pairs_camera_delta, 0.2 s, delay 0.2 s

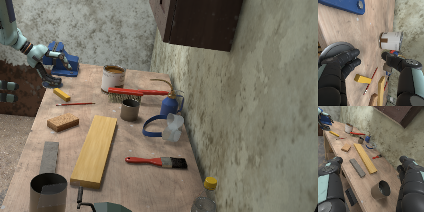R -442 -33 1045, 62 9 78, 79 -2 -62, 152, tips 0 -92 177, 15 90 178, -15 90 178. L -450 -151 1855, 74 56 36, 66 -70 -28, 59, tips 0 41 176, 15 -41 178, -15 -40 178. Camera 1672, 17 -89 -43

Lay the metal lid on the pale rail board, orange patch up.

R: position x=+0 y=+0 z=-1 | L: position x=-41 y=-7 z=-8 rotation rx=+0.0 ry=+0.0 rz=-0.1 grip=-21 thumb thumb_x=+0 thumb_y=-8 thumb_z=+0 index index_x=+0 index_y=+8 index_z=+0 middle middle_x=+0 middle_y=+8 middle_z=+0
